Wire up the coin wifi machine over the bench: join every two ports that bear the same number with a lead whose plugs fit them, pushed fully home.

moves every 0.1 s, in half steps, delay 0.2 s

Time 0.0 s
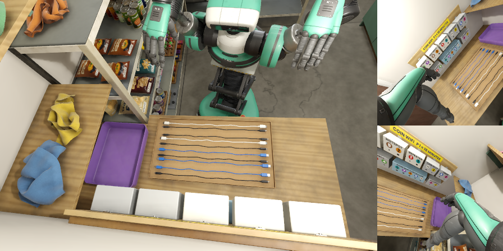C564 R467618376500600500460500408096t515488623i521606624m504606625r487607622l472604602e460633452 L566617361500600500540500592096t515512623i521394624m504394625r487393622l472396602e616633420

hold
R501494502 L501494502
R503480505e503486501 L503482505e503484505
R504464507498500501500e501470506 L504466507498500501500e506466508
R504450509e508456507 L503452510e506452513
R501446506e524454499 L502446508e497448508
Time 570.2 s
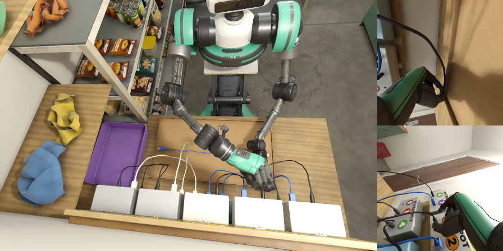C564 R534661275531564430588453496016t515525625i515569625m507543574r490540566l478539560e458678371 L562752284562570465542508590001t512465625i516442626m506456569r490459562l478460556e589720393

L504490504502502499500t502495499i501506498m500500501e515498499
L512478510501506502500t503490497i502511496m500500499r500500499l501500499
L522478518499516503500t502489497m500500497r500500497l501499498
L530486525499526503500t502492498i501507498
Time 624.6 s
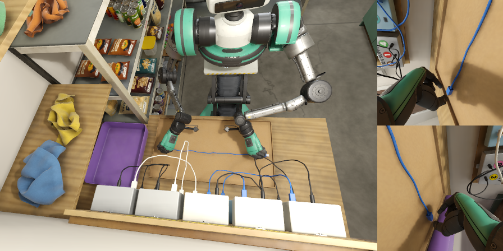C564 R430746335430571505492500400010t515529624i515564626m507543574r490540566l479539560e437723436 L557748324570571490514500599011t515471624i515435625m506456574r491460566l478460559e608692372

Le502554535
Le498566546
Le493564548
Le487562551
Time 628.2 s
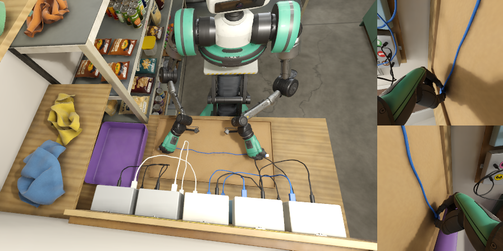C564 R431751335430571505492500400002t514534624i519558626m507543567r490540560l479540554e438724437 L558752324570571490514500599001t515464624i518440626m507456569r490460561l479460556e593726405

R535404498500480500500i501482493 L475428508500530500500t502494498i500508497m500500497l500499498
R542404495497478499500t504517494m500501498r500501499l500501499 L465430506500534500500m500500497r500499498l500499498
R546412493497476499500i503482493l500501499e487488473 L461436506500538500500m500499498r500499499
R546418493497474499500 L460440504498540501500t501492498i501507498l500499499
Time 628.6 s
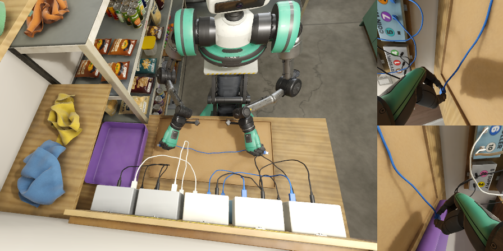C564 R436733334429571496504499400002t515534624i516558626m507544564r490541557l478541552e436723434 L554738324567571478531500595003t515466624i516440625m507456565r490459558l478460553e596724403

R546422493497474499500m500501499r499501499 L458444505498540501500
R545426491496474497500 L459446507500538500500r499499499
R545428491495472498500 L460444504500538500500
R544428489494470496500 L459444503500538500500t501490497i501509497r500499499e509484473
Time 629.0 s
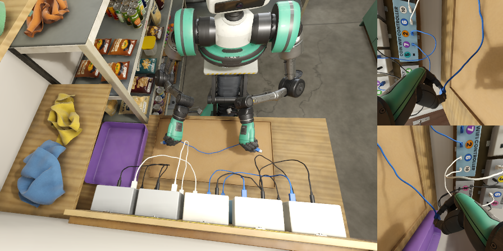C564 R446716332432571482523497403003t516534624i516558626m507545563r490542556l478542551e434721429 L544726324558571459557501582003t515466624i516440625m507455564r490459557l478459552e599722401

R543428488494468496500 L459444503500540500500t501491498
R544430485496466497500 L460446500500540500500t501490497i501510497m500500499l500500499
R542434481497466499500 L458446496499538503500t501488496i502512496
R541434480496466497500 L458450492499538503500t501486495i502513495
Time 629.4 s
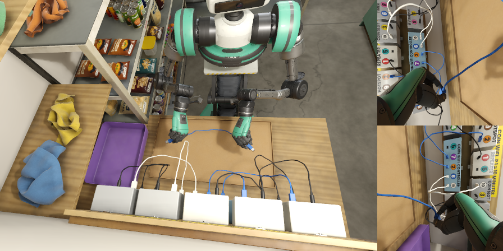C564 R456700329439571464544492411003t516534624i516558626m507545562r490542556l478542551e434719421 L535714324544570444578501563003t515466624i516440625m507455564r490458556l478458552e600719395

R541438475496464497500 L458454487500540500500t502485495i503515495
R539442472497464499500 L456460484500540500500t502483494i503517494r499499500
R538446463498466501500 L458464478501538502500
R537450457498466501500 L459470471501538502500
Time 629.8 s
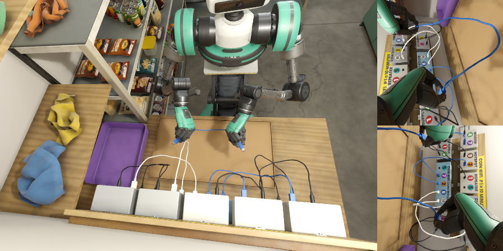C564 R465687324451570448565490425003t516534624i516558626m507545562r490542556l478542551e434715411 L525704322527570434592501538002t515465624i516440625m507455563r490458556l478458551e599715389

R537454448498464501500 L459474458499540503500
R535458440501462502500 L461480444498538501500
R534462429501462502500 L467488425498534501500
R532466421501460502500t501517494r500501499 L474494408501530502500
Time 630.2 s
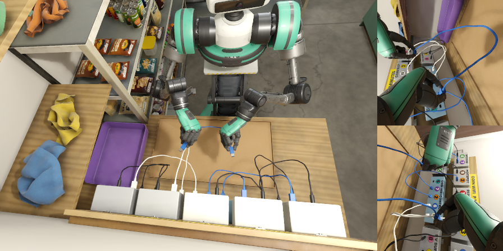C564 R474676314465569437582491444003t516534624i516558626m507545562r490542556l478542551e436708399 L515698314506570429599502510002t515465624i516441625m507455563r489457556l478458551e598710382

R530470416499460503500 L487504397501520502500
R528472412500462504500 L499512394498512501500
R524474412500464504500 L514524402498506501500
R519478417501466502500 L524528417
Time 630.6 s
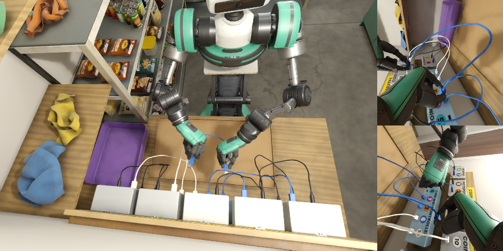C564 R481669297482569430595493470003t515534624i516558626m507545562r490543556l478542551e440698387 L510698295493571430600502492002t515465624i516441625m507455563r489457556l478458551e593702374

R515484435501474502500 L526528440
R511488454499482503500 L522522464
R506494477498490501500 L514512484t502486495i502514495
R501498493 Lt501491497i501509497r500500499
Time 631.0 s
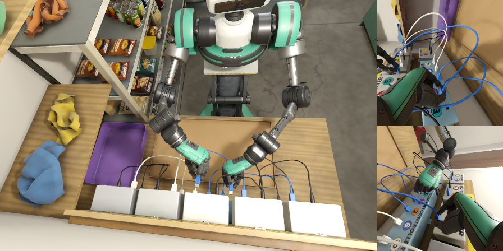C564 R486665281496570428599496491003t515534624i516558626m507545562r490543556l478542551e446685377 L514703279491570430599502490002t515465624i516441625m507455563r489457556l478458551e590697370

Lt501493498i501507498
hold
Lm500500501r500500501
Ll501500501
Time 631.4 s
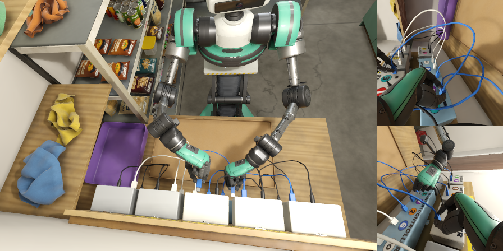C564 R486664279498569428600496494003t515534624i516558626m507545562r490543556l478542551e448682375 L516704278492570429600502490003t515466624i516440625m507455563r490457556l478458551e590697370

hold
hold
hold
hold
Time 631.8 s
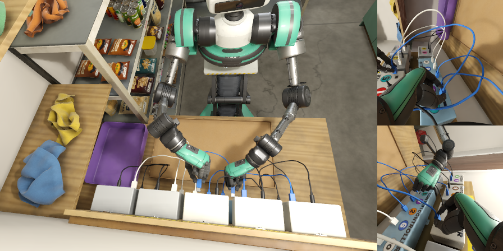C564 R487664279498569428600496494003t515534624i516558626m507545562r490543556l478542551e448682375 L516704278492570429600502490003t515466624i516440625m507455563r490457557l478458551e590697370

hold
hold
hold
hold
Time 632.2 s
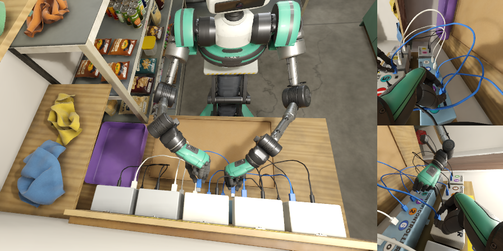C564 R486664279498569428600496494003t515534624i516558626m507545562r490543556l478542551e448682375 L516704278492570429600502490003t515466624i516440625m507455563r490457557l478458552e590697370

R502498499501498502500 L507504496503500501500
R501498497504498503500 L514508493504498504500
R503496496504498503500 L516508492504498504500
R503496496504498503500 L514506493504498504500
R501498497 L512504492
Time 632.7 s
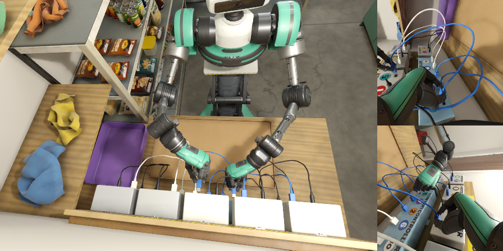C564 R486664279498570429600497494003t515534624i516558626m507545562r490543556l478542551e448681375 L517705277491571430600504491003t515466624i516440625m507455563r490457557l478458552e590697370

R501498497501498502500 L510504493
L505502493501500502500
R499498498501500502500 L502502495
hold
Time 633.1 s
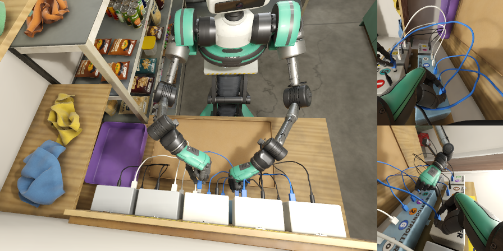C564 R487664278498571430600499496003t515534624i516558626m507545562r490543556l478542551e449679374 L520706275490572432600506492003t515466624i516440625m507455563r490457557l478458552e591697370

L500500500
hold
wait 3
R502498499 L500498500501498502500
R501498497 L501498497502498504500
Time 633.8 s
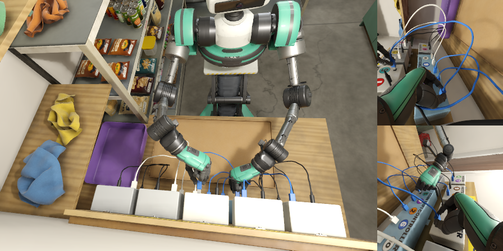C564 R487664278497571430600500496003t515534624i516558626m507545562r490543556l478542551e449679373 L520706275490573432599506492003t515466624i516440625m507455563r490457557l478458552e591697370

R502498495 L500498496
R501500493 L499498494
R498500487 L498500487
R498500483 L500500482
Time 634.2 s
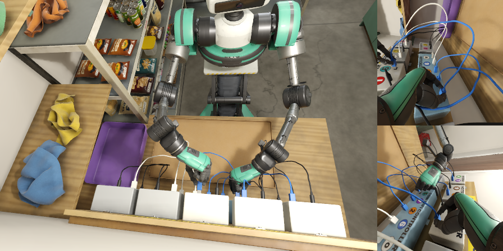C564 R487664277497571430600500496003t515534624i516558626m507545562r490543556l478542551e449678373 L520706274489573432599508493003t515466624i516440625m507455563r490457557l478458552e590697370

L501500488
R499502494 Lt501491497i501509497
Lt501489497i501510497r500500499
Lt501488496i502512496m500500499
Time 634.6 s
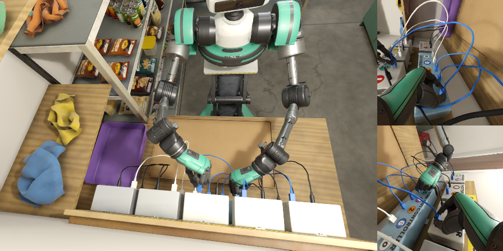C564 R487664275497571430600500496003t516534624i516558626m507545562r490543556l478542551e450676372 L520706272489573432599508493003t515466624i516440625m507455563r490457557l478458552e589695369

Lt501486496i502514495l500500499
Lt501485495i502515494
Lt501483495i502517494
Lt502483494
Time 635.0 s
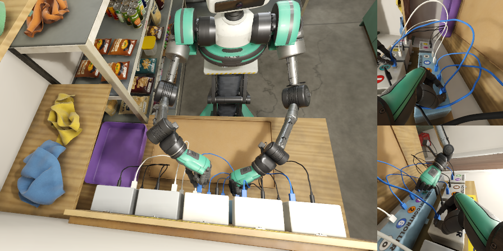C564 R487664275497571430600500496003t516534624i516558626m507545562r490543556l478542551e450676372 L520706272489573432599508493002t515465624i516441625m507455563r490457556l478458551e589695369

Li503516494
hold
hold
R498504487 L500502487
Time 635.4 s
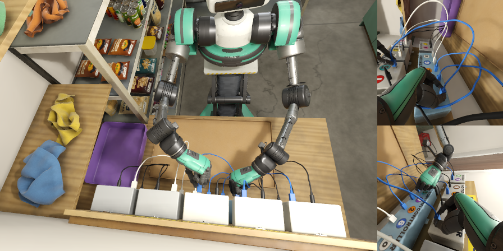C564 R487664275497571430600500496003t516534624i516558626m507545562r490543556l478542551e450676372 L520706272489573432599508493002t515465624i516441625m507455563r490457556l478459551e589695369

R496506479t502525490i505473488m500500501r500500501 L502504481t502474489i504525488m500500501l501500501
R496508478t503533484i507466481 L501504479t504466484i506533483
R496508478t502534484i507465481 L502506477t504466483i506533482
R496510473 L502506472
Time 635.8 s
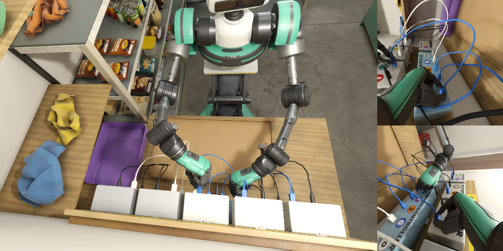C564 R487664274498572430600499496002t517534624i516558625m507545563r490543556l478542551e451675372 L520706271489573432599508493002t516465624i517441625m507455563r490457556l478459551e588694368

R494512470m500500499r500500499 L501508470t503466483m500500499
L502508472
Rt502534483
hold
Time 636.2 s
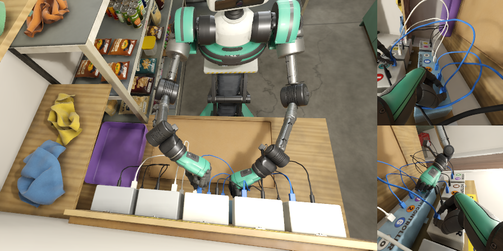C564 R487664273498571430600499496002t518535624i517558626m507545563r490543556l478542551e452674371 L519706270489573432599508492001t517464624i516441625m507455563r490457556l478459551e586693367

hold
hold
hold
hold
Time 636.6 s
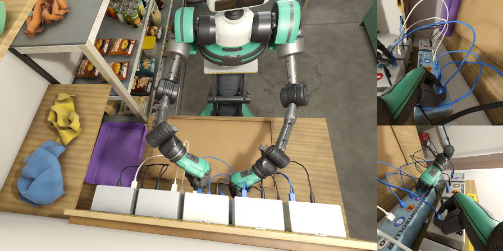C564 R487664273498571430600499496002t518535624i516558626m507545562r490543556l478542551e452673371 L520706270489573432599508492001t516464624i516441625m507455562r490457556l478459551e586693367

hold
R497508486t501526489i504473487 L502504486t502474489i504526488
R498504492t500509497i501490497 L501502493t500491497i501509497
R500502496t500499500i500501500 L500500496t500501500i500499500
R500500500t500499500 L502500499t500501500
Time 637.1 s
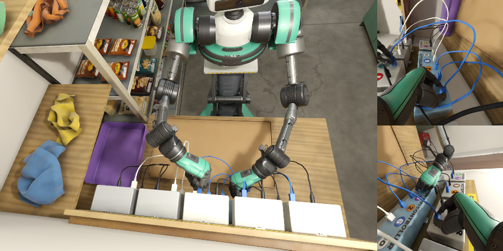C564 R487664273498571430600499496002t518535624i517558626m507545562r490543556l478542551e452674371 L520706270489573432599508493001t516464624i517441625m507455562r490457556l478459551e587693367

R501500502t500499500i500502500 L503500501t500501500i499498500
Rt500499500i500502500 L501498502t500502500i500498500
R501494506t499495500i499506500m500500502r500499501l500499501 L500492504t500506500i500495500m500500502r500501501l500501501
R501486511t498491500i499508500r500497503 L500486509t499509500i499492500r500500503l500501504
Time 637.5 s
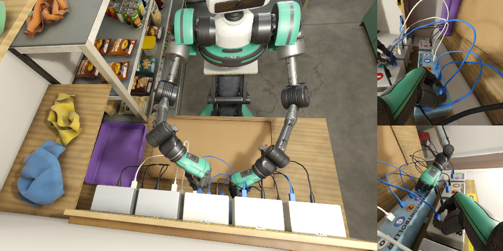C564 R487664273497571430600499496006t518532624i517560626m507545562r490543556l478542551e451675371 L520706270489573432599508493005t516467624i516438626m507455562r490457556l478459551e588694368

R501478520499502498500t498493500m500498507r500498506l501498505 L501480520496502497500t499507500i499495500m500501508r500502506l500501503
R501476533496506496500t498497500i499503499m500498508r500499504l501499504 L498476532494504492500t499503500m500502508r500501504l501501506
R501478551495512494500m499499508r500500503 L490470552493504490500m499501508
R501480564494516492500m500500502r500500502l501499503e480550523 L480466572m499500502r500500502l501501504
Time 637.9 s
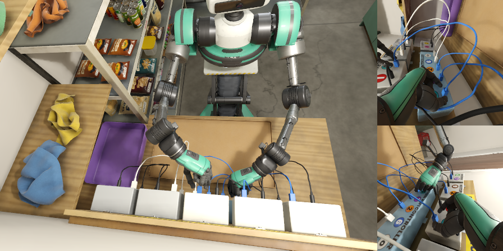C564 R487661275497571430600499495016t516525624i516568626m507545565r490540559l478540553e450675372 L520704272490572432599507493016t516474624i515431625m507456565r490458559l478460554e589694368

R499486574494522492500m500500502r500500502e480554528 L481470592499500498500m500500502r500500502l500500502
R500494576496526493500m500500502r500500502l501499503e479552530 L488476602502494499500m500499502r500500502l500500501e524534526
R498502577496528493500r500500502l500500502 L504484607502488499500r500500502
R497506575494530492500r500500502 L519488607502484499500
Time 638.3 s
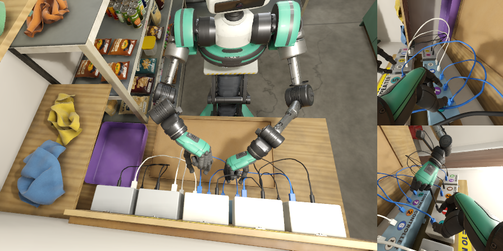C564 R487657288493568427598493484016t515525624i515569625m507543572r490540563l479539557e446685377 L516697286492570429600503491016t515475624i515431626m506457572r490459563l479461559e594698371

R494508574493532490500r500500502 L538490599502478499500
R493512572493532490500 L551494593502472499500r500501501
R492512569494532492500 L560498584502470499500
R491512563496530491500 L560500571502470499500r500501501
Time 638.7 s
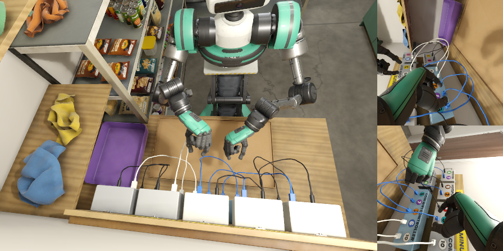C564 R485658304481566427592486464016t515525624i515569625m506543574r490540565l479539559e441695384 L520694308500570429600502502016t515475624i515431626m506456574r490459565l478461559e602705379

R493510548499524494500e501524520 L551502553502474499500e524514530
R492508533500516496500 L537502538502482499500e513510522
R495504516499508498500 L521500519502490499500
R498502505500504500500
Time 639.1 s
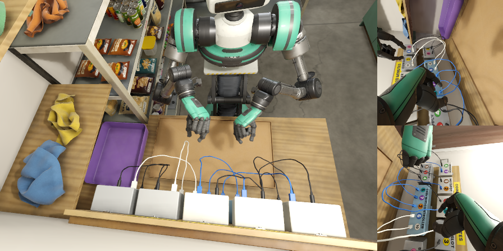C564 R483661317470564429582479446016t515525624i515569625m506543574r490540566l479539559e439702390 L532694324514570430597503522016t515475624i515431625m506456574r490460566l478461559e610709387

hold
hold
L500500500
R500500500
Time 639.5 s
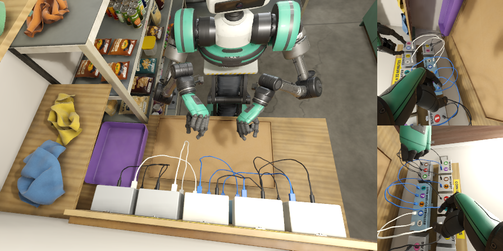C564 R482661319468565431579478443016t515525624i515569625m506543574r490540566l479539559e439703391 L535694326517571432596502526016t515475624i515431626m506456574r490460566l479461559e611709388

hold
hold
hold
hold
